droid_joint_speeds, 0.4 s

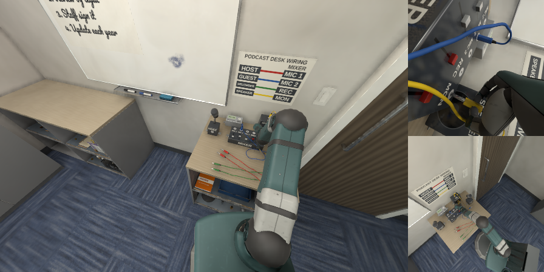R joints 21 53 97 -40 -72, 715 -275 97, 43 -77 -46, 88 48 2, 2, tips 17 33 107, 18 55 110, 7 45 63. Torso joints 659. Base. Camera 18 172 790, 68 -1 -74, -2 -100 0

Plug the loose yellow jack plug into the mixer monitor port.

[0.00, 0.05, -0.01, -0.09, -0.04, 1.00, -0.001, 0.005, -0.003, -0.001, -0.003, -0.003, 0.000, 0.000, 0.000, 0.000, 0.000, 0.000, 0.000]
